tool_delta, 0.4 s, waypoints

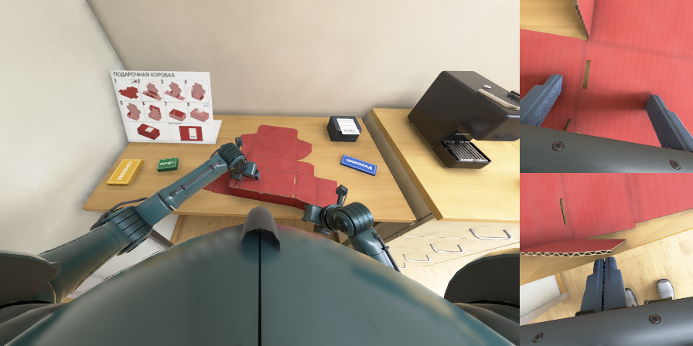R 161 548 242, -21 89 41, 94 30 -15, 0. L -59 553 426, 11 92 39, 96 0 -27, 96. Base. Head 0 52. Camera 1371, 0 79 62, 100 0 0

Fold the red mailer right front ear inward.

R501500501500500500505 L510500489499500500501 B500500500 E500500
